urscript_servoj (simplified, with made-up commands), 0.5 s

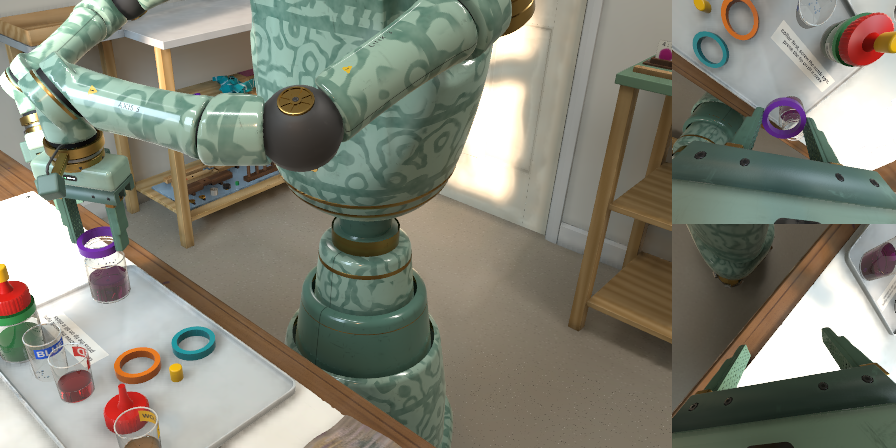R joints 26 71 -43 104 110 -71 71, 390 -342 50, 7 43 -90, 54 74 40, 101. L joints 73 -1 -74 69 107 -115 -46, 474 -61 129, -7 -7 -99, 49 -87 3, 56. Torso joints 357. Base. Camera 807 701 588, -62 -60 -50, -69 72 0
right: servoj([0.4559, 1.2432, -0.7515, 1.8077, 1.9225, -1.2380, 1.2358])
right: rq_move(21)
left: servoj([1.2793, -0.0219, -1.2998, 1.2069, 1.8608, -2.0012, -0.8072])
left: rq_move(126)
set_torso([0.357])
set_base([0.000, 0.000, 0.0000])

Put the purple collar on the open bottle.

right: servoj([0.4152, 1.1436, -0.7265, 1.7139, 2.1834, -1.1037, 1.3622])
right: rq_move(39)
left: servoj([1.2806, -0.1129, -1.3340, 1.1479, 1.8541, -1.9433, -0.5431])
left: rq_move(137)
set_base([0.000, 0.000, 0.0001])
